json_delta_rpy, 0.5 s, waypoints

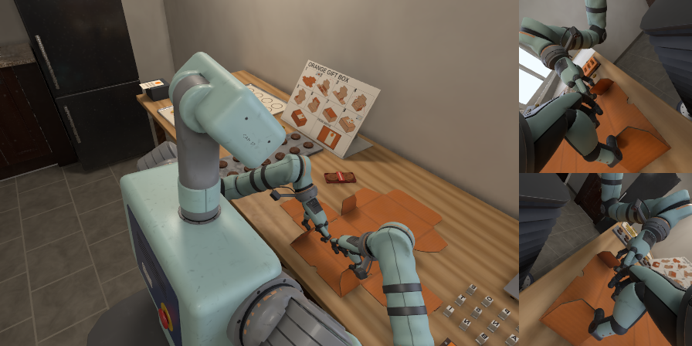R 377 -57 58, 3 3 -100, 8 100 3, 26, tips 12 14 90, 13 69 91, 5 37 63. L 377 55 58, 3 -3 -100, -7 100 -3, 26, tips 12 -15 90, 13 -69 91, 5 -37 63. Base. Camera -104 -369 757, 45 66 -61, 82 -57 0

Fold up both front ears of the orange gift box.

{"right": {"position": {"x": 0.7, "y": 16.7, "z": -20.1}, "rotation": {"roll": 13.6, "pitch": 0.3, "yaw": 0.0}, "grip": 0.41, "thumb": {"thumb_x": 0.9, "thumb_y": -7.0, "thumb_z": 1.1}, "index": {"index_x": 0.0, "index_y": 0.5, "index_z": 0.0}, "middle": {"middle_x": 0.0, "middle_y": 0.0, "middle_z": -0.1}}, "left": {"position": {"x": 1.5, "y": -17.0, "z": -20.3}, "rotation": {"roll": -13.6, "pitch": 0.3, "yaw": 0.0}, "grip": 0.40, "thumb": {"thumb_x": -0.1, "thumb_y": 6.9, "thumb_z": 0.8}, "index": {"index_x": 0.0, "index_y": -0.5, "index_z": 0.1}, "middle": {"middle_x": 0.0, "middle_y": 0.0, "middle_z": -0.1}}}
